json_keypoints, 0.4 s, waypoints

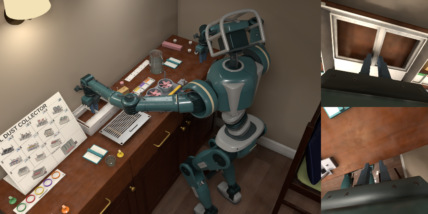R 425 -250 92, 0 0 -100, 6 -100 0, 25. L 572 493 59, 1 0 -100, 22 -98 0, 19. Base. Camera -692 1093 1359, 54 -47 -70, -68 -73 -4
{"right": {"points": [425.1, -250.3, 211.5, 423.9, -227.7, 91.6, 426.7, -272.5, 91.5]}, "left": {"points": [570.9, 492.9, 178.6, 575.8, 474.0, 58.6, 567.3, 511.8, 58.6]}, "base": [0.0, 0.0, 0.000]}

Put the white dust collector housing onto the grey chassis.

{"left": {"points": [570.8, 492.8, 178.6, 573.7, 483.1, 58.6, 569.3, 502.6, 58.6]}, "base": [0.1, 0.0, 0.000]}
